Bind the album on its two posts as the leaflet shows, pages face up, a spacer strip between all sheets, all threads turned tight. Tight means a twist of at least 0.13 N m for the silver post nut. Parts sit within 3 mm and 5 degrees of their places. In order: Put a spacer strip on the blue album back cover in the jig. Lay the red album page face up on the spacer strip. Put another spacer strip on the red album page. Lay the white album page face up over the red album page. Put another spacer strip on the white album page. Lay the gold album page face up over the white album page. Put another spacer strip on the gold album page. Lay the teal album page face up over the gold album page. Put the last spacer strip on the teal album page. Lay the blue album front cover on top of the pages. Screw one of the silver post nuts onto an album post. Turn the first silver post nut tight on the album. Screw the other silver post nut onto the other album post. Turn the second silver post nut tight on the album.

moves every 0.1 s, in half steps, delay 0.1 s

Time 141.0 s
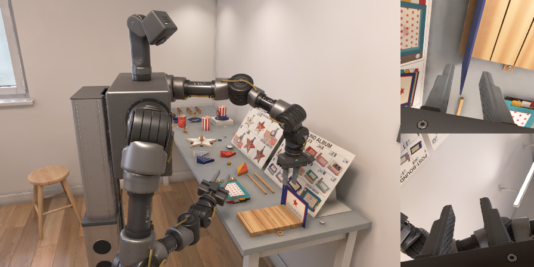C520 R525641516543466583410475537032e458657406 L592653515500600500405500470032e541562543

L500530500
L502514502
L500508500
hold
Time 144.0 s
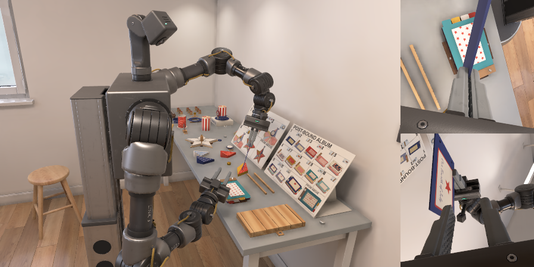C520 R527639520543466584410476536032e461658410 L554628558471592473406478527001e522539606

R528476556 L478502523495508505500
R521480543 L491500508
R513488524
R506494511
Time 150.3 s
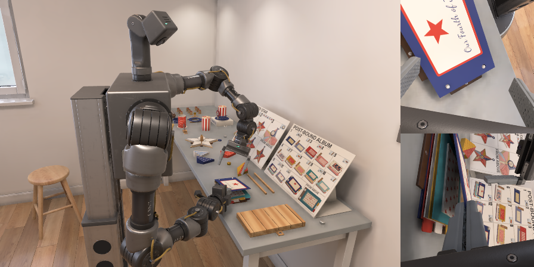C520 R533670531545515588498402518004e459659424 L536662566467589470408477533110e519562616

R500498498500500500532 L507466505531456481460
R500498492 L509458504534448479460
R502500481 L507458507536446478463
R504500471e506500470 L507460507535450481500
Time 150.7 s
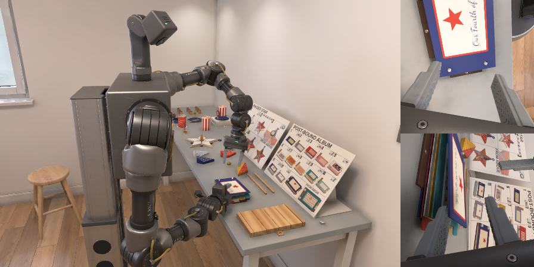C520 R533670531545515588498402519043e459659424 L538655567485597482401485500055e515556620

R504498460 L507464507531456481500
R499490455 L507472505522468487500
R489478455 L502484502513480493500
R487458458500502500500 L500494502505492497500
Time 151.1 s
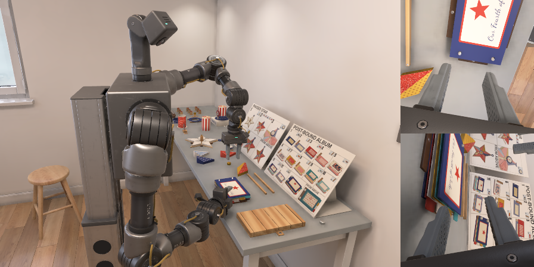C520 R533669523545515588498402518043e459659417 L539649568499600499404499472040e516549617

R496440452500504500500
R524428440500508500500
R555426428500510500500
R579424418502512500500
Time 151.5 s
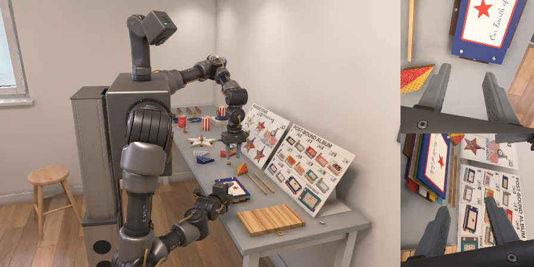C520 R535657512548516586499402519043e457657409 L539648568500600500405500470040e517548616

R589426414502514500500
R591426414500516500500
R584430420500514500500
R566444435500510500500
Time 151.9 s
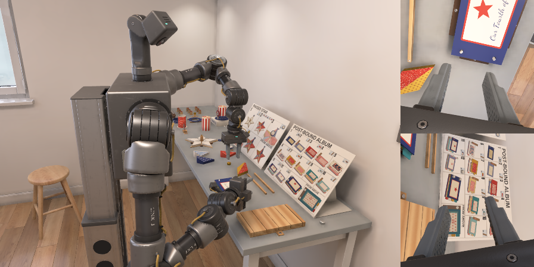C520 R551643496556516581501402519043e469655398 L539649568500600500405500470040e517548616

R548462453500508500500
R526480476
R509492492
hold
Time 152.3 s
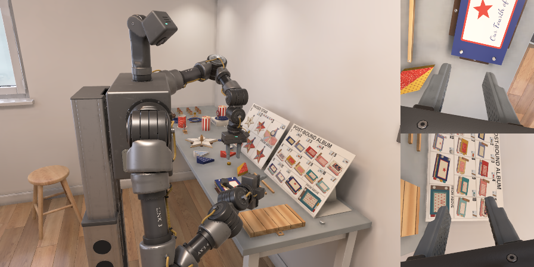C520 R560636488560516579502402519043e479652390 L539649568500600500405500470040e517548616

hold
hold
B500500498
B500500491
B500500479
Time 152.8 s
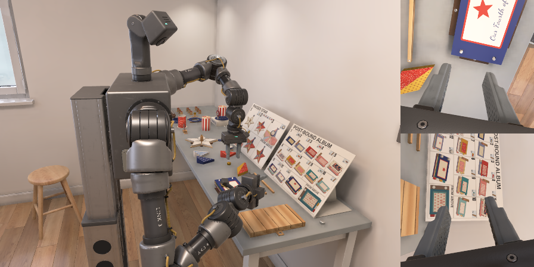C520 R560636488560516579502402519043e479652390 L539649568500600500405500470040e517548616

R500500498 B500500467
L501498496 B500500457
R501500496 B500500448
R499500496 B500500439
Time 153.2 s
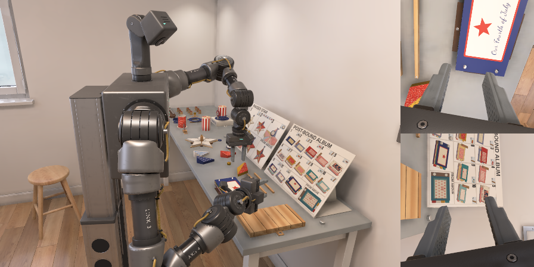C520 R559636477566516573503402518043e470652387 L546649560500600500402500478040e528548609

L500500498 B500500431
B500500426
B500500422
B500500418
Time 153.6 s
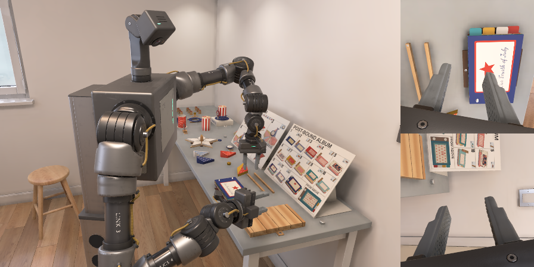C520 R555636454579516559507402518043e450651383 L557648538500600500400500497040e550548589

L500500500 B500500416
B500500418
B500500420
B500500423
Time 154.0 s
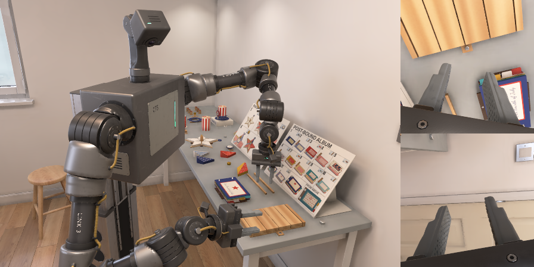C520 R544636428591516539511402515043e425651383 L566649508500600500402500521040e571548560

B500500428
B500500434
B500500443
B500500451
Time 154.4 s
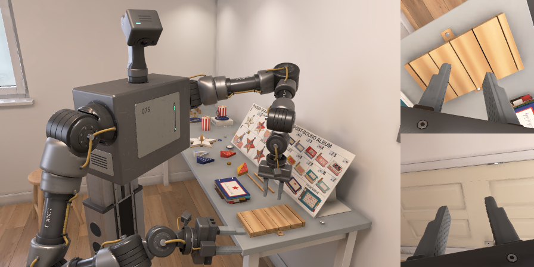C520 R529636408597516519514402513043e404651389 L567648481500600500409500541040e583548531

B500500461
L500500502 B500500471
R502500502 B500500483
R503500504 L501500504
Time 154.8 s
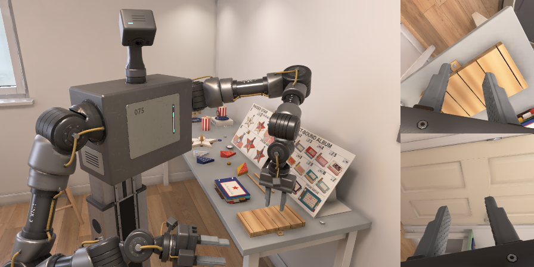C520 R519636397598516507515402511043e392651394 L566648466500600500414500552040e587548514

hold
hold
hold
hold
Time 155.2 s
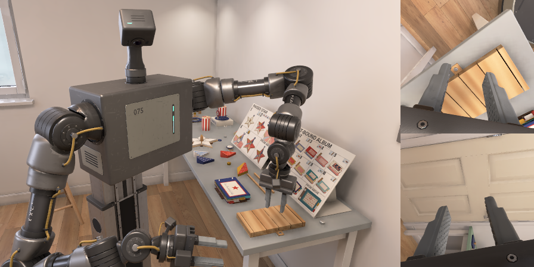C520 R518636397599516506515402511043e391652395 L566649465500600500415500553040e588548513

L518506509500492500494
L541512522500482500500
L576524540500468500500
L601532553500456500500
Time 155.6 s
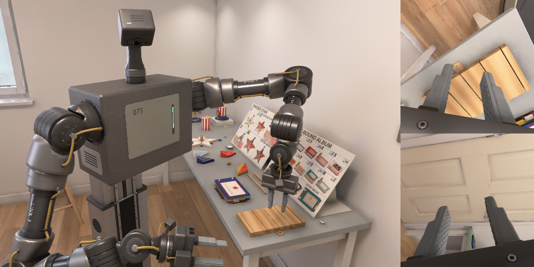C520 R518636397599516506515402511043e391652395 L569650467500600500412500548034e588549516

L618536559500448500500
L621538561500448500500e503526565
L621538561500448498500
L621538561500448498500e501538543
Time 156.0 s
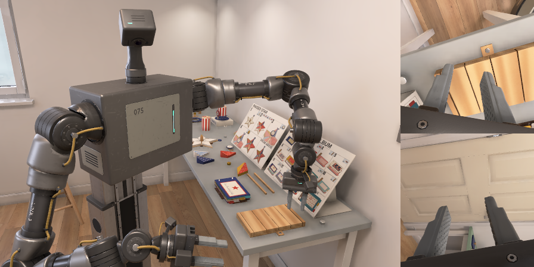C520 R518636397599516506515402511043e391652394 L590656477499600500402499518034e589555529

L618538559500448498500e501544533
L612538557500450498500e502542518
L589534545500460498500
L559524527500472498500
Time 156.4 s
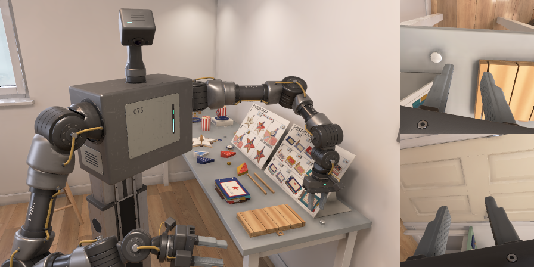C520 R518636397599516506515402511043e391652395 L614664490499600500401499483034e590563536

L529512510500486498500
hold
hold
L500500498500500500500
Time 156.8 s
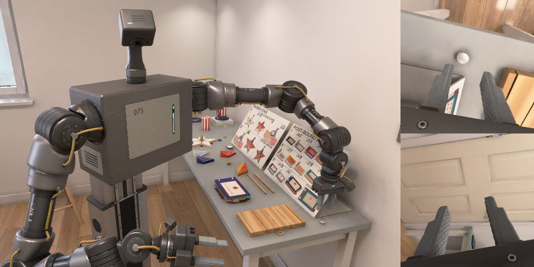C520 R518636397599516506515402511043e391652394 L622667493500600500405500470034e590566535

hold
hold
L503508504
L506520507
